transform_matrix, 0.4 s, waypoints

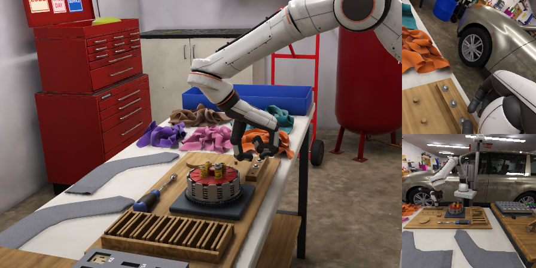R 637 -65 46, -2 0 -100, -63 -77 1, 6, tips 24 47 154, 25 86 156, 9 61 105, -14 57 94, -30 55 85. Base. Camera 11 933 506, 61 -74 -30, -78 -63 -4
matrix: 0.773 -0.634 -0.017 0.637 -0.634 -0.773 -0.004 -0.065 -0.010 0.014 -1.000 0.046; gripper: 0.006; thumb: 0.024 0.047 0.154; index: 0.025 0.086 0.156; middle: 0.009 0.061 0.105; ring: -0.014 0.057 0.094; little: -0.030 0.055 0.085
base: 0.000 0.000 0.000

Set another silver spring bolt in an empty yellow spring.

matrix: 0.774 -0.633 -0.013 0.636 -0.633 -0.774 -0.007 -0.064 -0.006 0.013 -1.000 0.024; middle: 0.009 0.062 0.106; little: -0.029 0.055 0.084
